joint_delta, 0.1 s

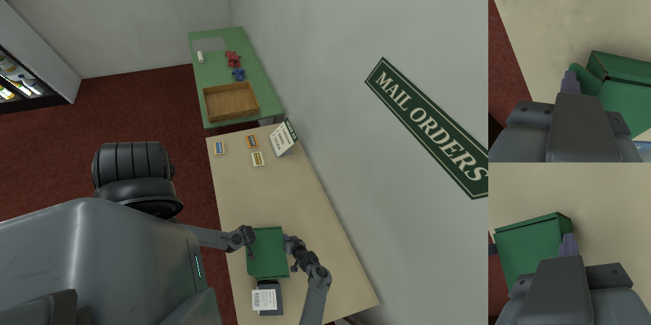R joints 27 1 -46 34 -45 -20 5, 411 31 89, -3 52 -85, 94 -28 -20, 0. L joints -23 -4 -23 82 25 -60 71, 207 103 65, -2 1 -100, 96 -28 -2, 0. Torso joints 769. Base. Head 70 62. Camera 182 60 1063, 16 44 -89, 94 -35 0

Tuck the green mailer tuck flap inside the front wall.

R500499500497498501500500 L499500499504500503500500 B500500500
